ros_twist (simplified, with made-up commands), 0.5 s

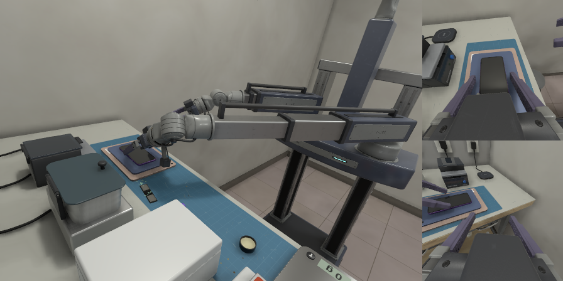R 587 -493 81, 76 -45 -47, -51 -86 0, 80. L 762 -398 44, 0 -78 -63, -100 0 1, 80. Camera 1093 226 419, -67 -61 -42, -70 70 12

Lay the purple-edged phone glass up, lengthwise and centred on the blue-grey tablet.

right_twist: {linear: {x: 0.000, y: 0.000, z: 0.000}, angular: {x: 0.00, y: 0.00, z: 0.00}}
right_gripper: {position: 0.080}
left_twist: {linear: {x: 0.001, y: 0.158, z: 0.047}, angular: {x: -0.25, y: -0.01, z: 0.00}}
left_gripper: {position: 0.080}
